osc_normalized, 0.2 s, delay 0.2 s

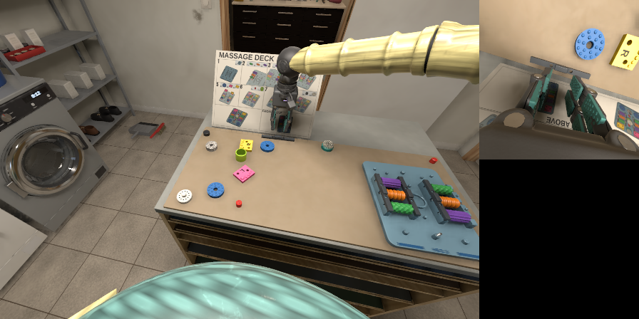R 778 96 69, 1 0 -100, -17 99 0, 36. Camera 126 27 539, 65 23 -73, 34 -94 0

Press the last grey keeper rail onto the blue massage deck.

[-0.029, -0.011, -0.073, 0.000, 0.000, 0.000, 0.29]
